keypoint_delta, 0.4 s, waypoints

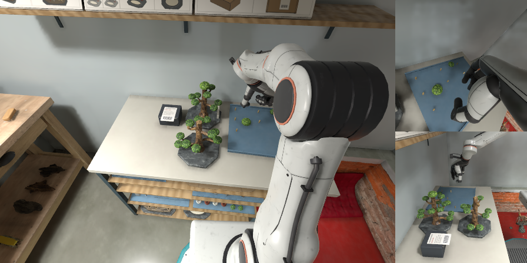R 272 566 661, -6 99 10, 92 2 40, 29, tips 23 31 157, 23 102 158, 9 62 106, -14 57 94, -31 55 85. Base. Camera 786, 0 76 65, 100 0 0

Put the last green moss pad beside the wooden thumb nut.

R598577575505501506507499502t500500500i500500500m501500500r500500499l500500500
